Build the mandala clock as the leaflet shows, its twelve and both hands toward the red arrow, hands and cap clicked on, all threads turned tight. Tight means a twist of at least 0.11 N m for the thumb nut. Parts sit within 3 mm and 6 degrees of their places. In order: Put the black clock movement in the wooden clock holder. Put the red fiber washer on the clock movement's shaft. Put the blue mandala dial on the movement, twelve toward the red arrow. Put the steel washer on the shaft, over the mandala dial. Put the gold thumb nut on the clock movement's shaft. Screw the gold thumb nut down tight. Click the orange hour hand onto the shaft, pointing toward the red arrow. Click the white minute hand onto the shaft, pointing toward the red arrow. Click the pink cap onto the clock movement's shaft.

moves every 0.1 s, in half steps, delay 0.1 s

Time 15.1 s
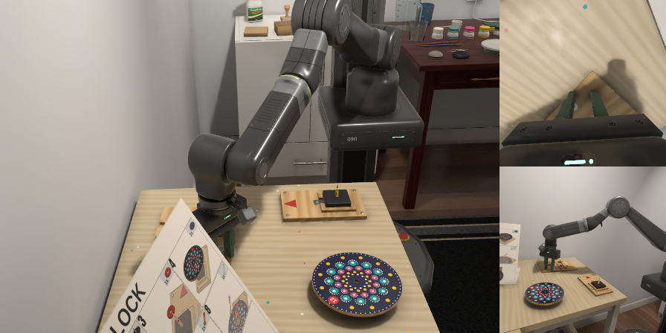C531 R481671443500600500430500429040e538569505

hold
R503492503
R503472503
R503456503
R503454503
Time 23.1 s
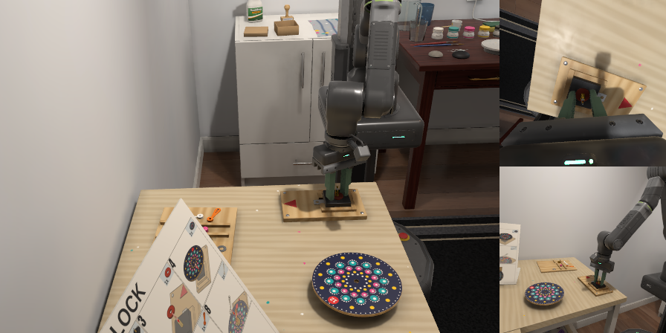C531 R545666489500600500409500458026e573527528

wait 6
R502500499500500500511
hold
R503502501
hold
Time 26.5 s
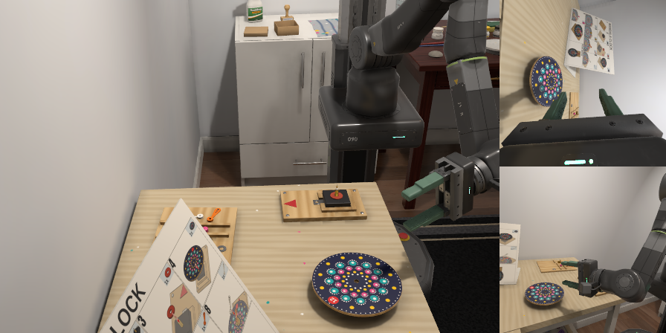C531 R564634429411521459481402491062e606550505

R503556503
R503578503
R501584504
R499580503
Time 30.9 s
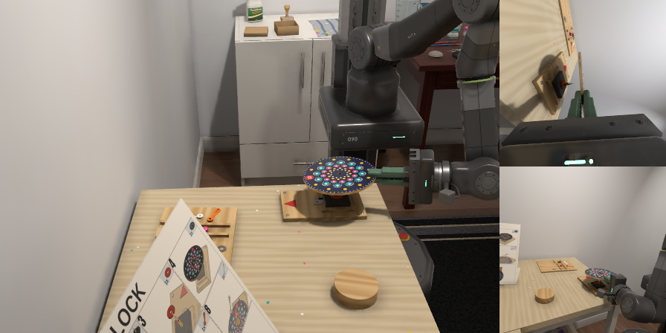C531 R560650484404511527490401503004e618560502

R503532501
R503534501
R501530502
R501526502
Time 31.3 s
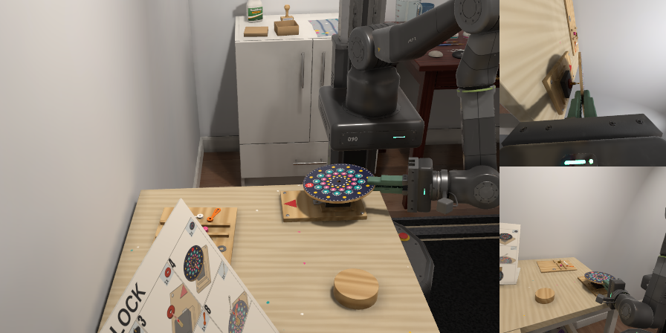C531 R560656484404510527490401503004e618564500

R503524501
R503522501499500496500
R503520501497500493500
R503516501
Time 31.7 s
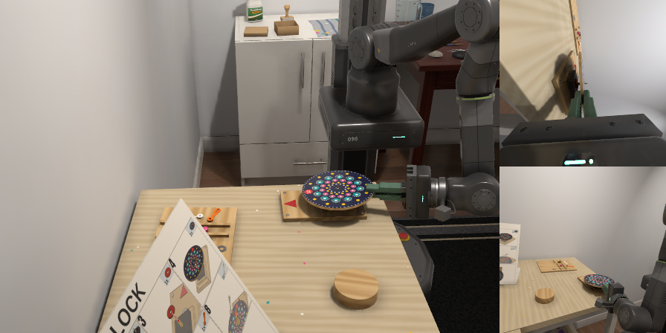C531 R560660484404512527489401503004e619568498

hold
hold
hold
R503502501500500500538
hold
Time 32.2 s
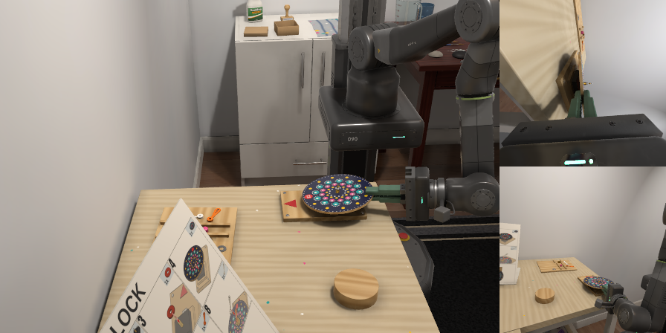C531 R560661484405514527487401504004e619568498

hold
hold
hold
R503500501
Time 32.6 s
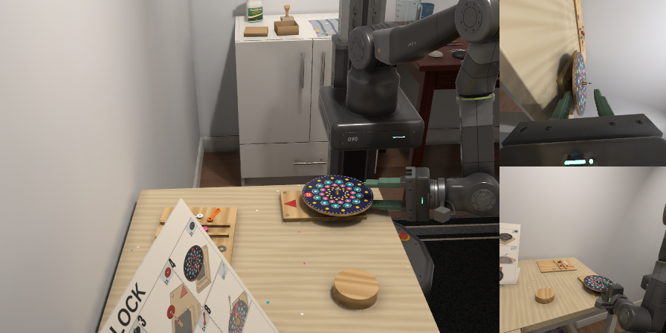C531 R560662484405514527487401504042e619568498

R516498498
R540494492
R549474488
R537444490
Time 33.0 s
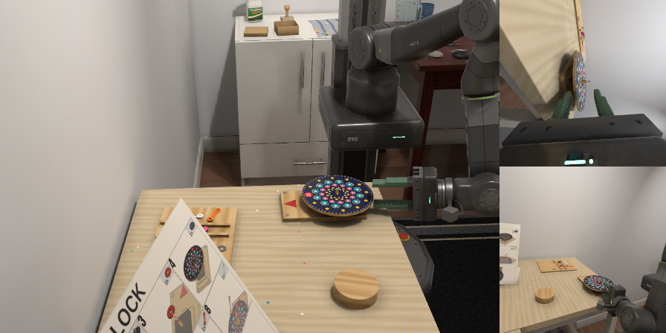C531 R565660483405514527487401504042e621568499

R508414493
R475398490
R442420483487512494490
R415470479465532481500
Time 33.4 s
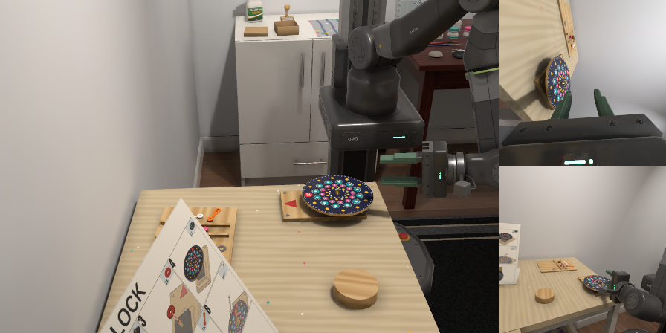C531 R564642481405515527486401505042e620556506

R398508474449548472500
R386524470444552470500
R382528465444554470500
R382526463441554469500
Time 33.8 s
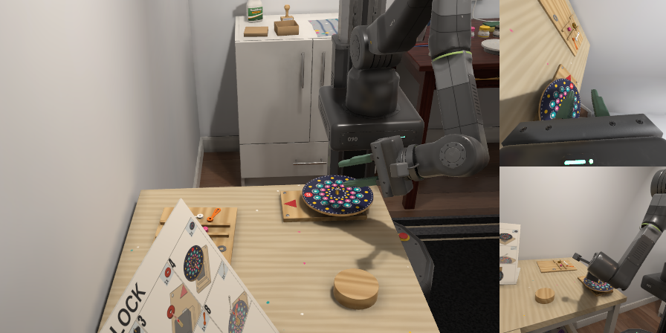C531 R541643474424546547476414546032e598548506

R385526460439556468500
R386526457436556466500
R384526454437556468500
R384522452439554469500
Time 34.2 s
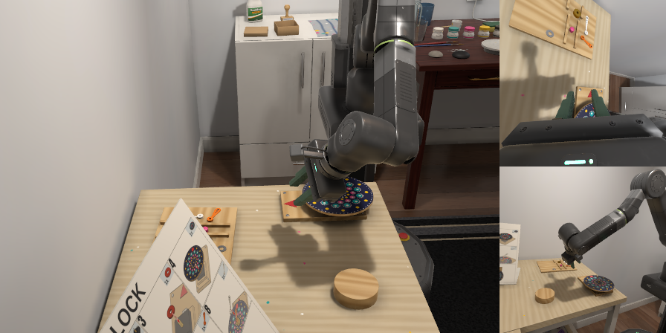C531 R516649465460581542488450586032e574546508

R383520450443552468500
R381518451446548469500
R394520457452542475500
R418522464463532482500
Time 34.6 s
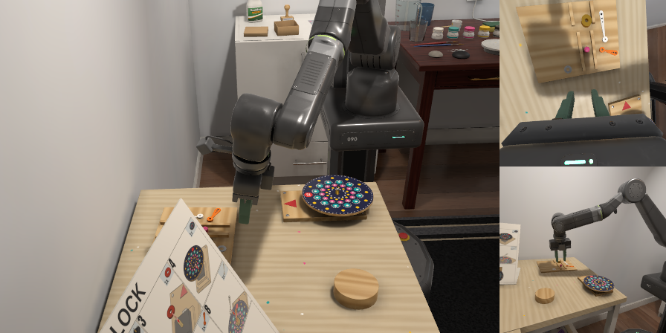C531 R490653454492599514517488598032e551550511

R448532477477520489500
R472544489490508495500
R490542497497502499500
hold
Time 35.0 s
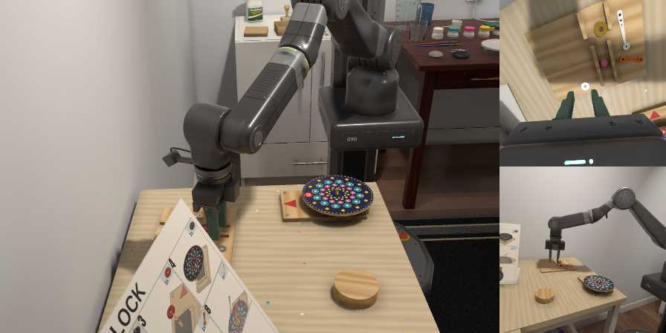C531 R479661450500600500529500596032e539558511

R503504503
hold
hold
R507518506500496500500
R511534511500492500500
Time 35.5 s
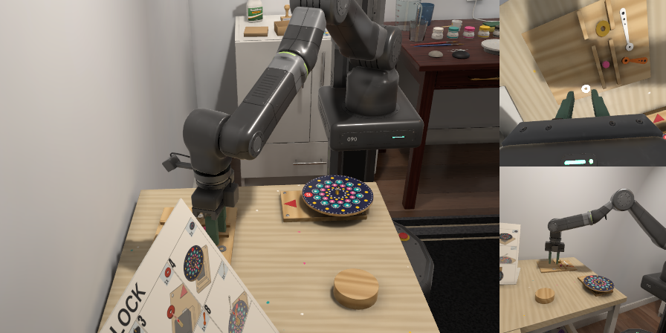C531 R479662450500600500529500596032e538560511

R511536511
R507528508
R503524503
R503522503500498500500
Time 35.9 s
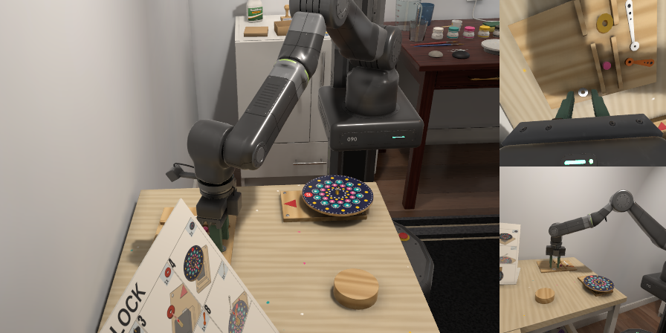C531 R480668451500600500525500597032e538561510

hold
R503504503
R503504501500500500481
hold
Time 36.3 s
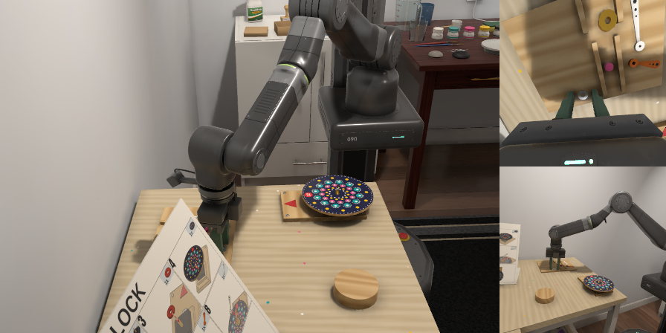C531 R480671451500600500525500597032e538563509

hold
hold
hold
hold
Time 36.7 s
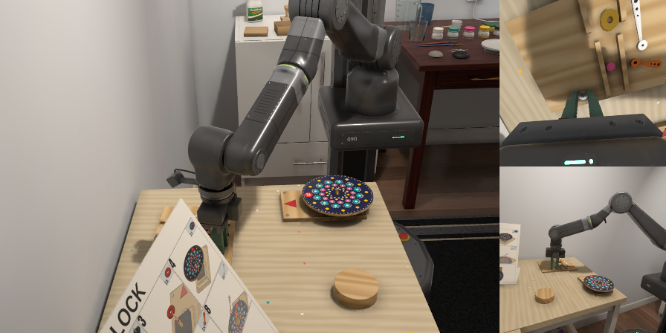C531 R480671451500600500524500597018e538563509

R503504503500502500494
hold
R503504503500500500500
hold
hold
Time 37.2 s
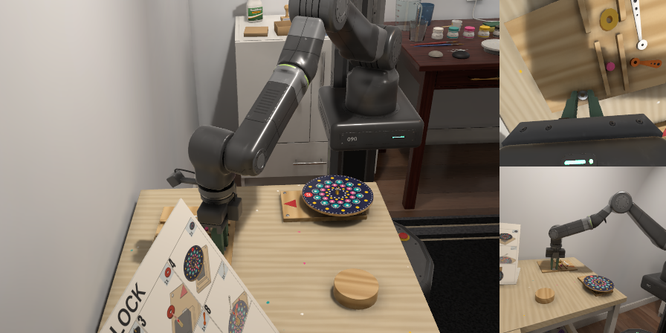C531 R480671451500600500525500597018e538563509

R503478503
R506452504
R519436510
R536440521500496500500
R559456533500480500500
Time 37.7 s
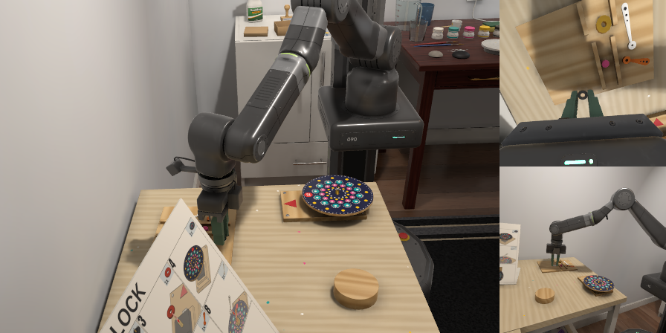C531 R482663452500600500525500597018e540557512

R581474546500462500500
R599484559500450500500
R607484564500446500500
R611484567502444499500
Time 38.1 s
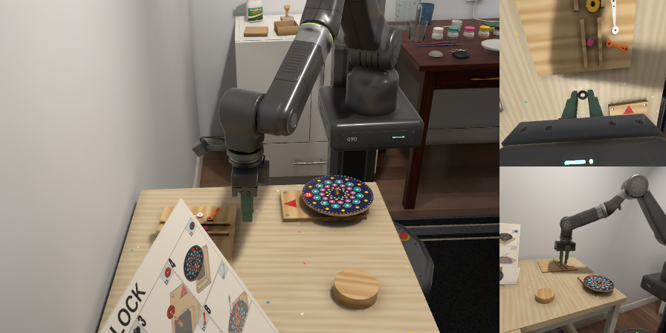C531 R500656463500600499496501600018e552538521

R613484567502442499500
R613486567500442500500
R613486567500444500500
R610486565502450499500
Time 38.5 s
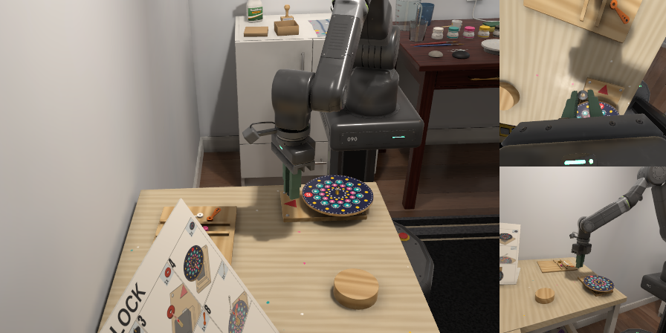C531 R520653475500600499460500591018e563528529

R604486559502456499500
R582490548500466500500
R558492534500478500500
R528496517
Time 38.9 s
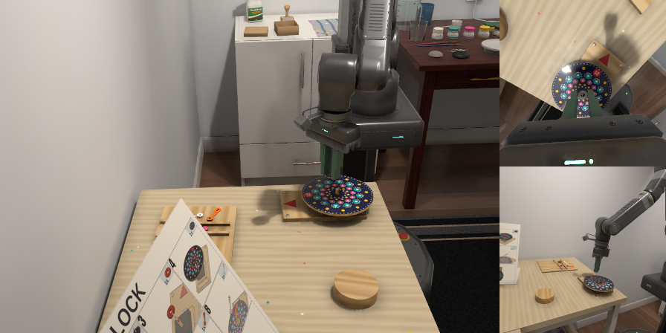C531 R543650488499600499431500572018e576518540

R510500505
R503502501
hold
R503504501500500500500
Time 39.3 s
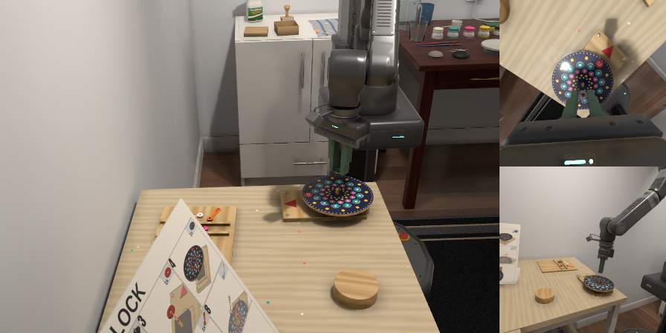C531 R545649489500600500429500571018e576518540

R503520501
R503536501
R503540501
R503534501
